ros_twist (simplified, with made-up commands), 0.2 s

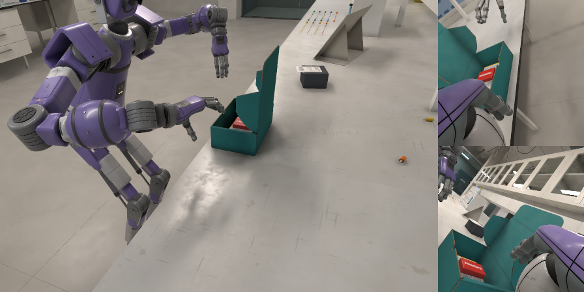R 520 -223 1045, 29 51 -81, 39 71 59, 96, tips 15 -9 124, 21 103 125, 3 103 126, -12 104 121. L 385 229 1039, -3 6 -100, -47 88 7, 87, tips 15 5 125, 21 -97 127, 4 -99 126, -13 -99 122. Base. Camera 851 -939 1479, -31 77 -55, 93 36 -2

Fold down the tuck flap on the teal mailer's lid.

right_twist: {linear: {x: -0.025, y: 0.119, z: 0.101}, angular: {x: 0.26, y: -0.20, z: -0.37}}
right_gripper: {position: 0.096}
right_thumb: {thumb_x: 0.000, thumb_y: -0.015, thumb_z: -0.008}
right_index: {index_x: 0.000, index_y: 0.015, index_z: -0.008}
right_middle: {middle_x: 0.005, middle_y: 0.017, middle_z: -0.002}
right_ring: {ring_x: 0.000, ring_y: 0.009, ring_z: 0.000}
left_twist: {linear: {x: 0.000, y: 0.000, z: 0.000}, angular: {x: 0.00, y: 0.00, z: 0.00}}
left_gripper: {position: 0.087}
left_thumb: {thumb_x: 0.000, thumb_y: 0.000, thumb_z: 0.000}
left_index: {index_x: 0.000, index_y: 0.000, index_z: 0.000}
left_middle: {middle_x: 0.000, middle_y: 0.000, middle_z: 0.000}
left_ring: {ring_x: 0.000, ring_y: 0.000, ring_z: 0.000}
cmd_vel: {linear: {x: 0.000, y: 0.000}, angular: {z: 0.00}}
